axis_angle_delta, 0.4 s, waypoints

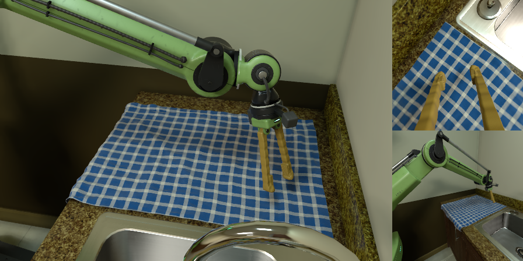R 1027 157 985, 30 -21 -93, -55 -84 1, 50. Camera 1025 -463 1555, -24 77 -59, 95 30 0

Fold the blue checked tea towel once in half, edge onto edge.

position: 10.3 -5.6 -2.6; rotation: -0.19 -0.57 -0.80 4.5
